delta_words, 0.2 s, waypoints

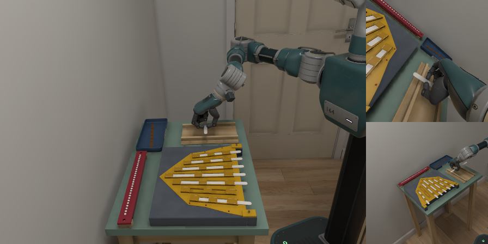R 43 565 936, 0 100 1, -100 0 6, 2, tips 18 34 107, 19 56 108, 7 45 62, -10 42 56, -22 42 51. Base. Camera 1472, -4 49 87, 100 7 0

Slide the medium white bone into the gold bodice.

R right 8 near 13 tipaway 1 close 2t500505497i501495497m500500500r500500500l501500500 B500500500
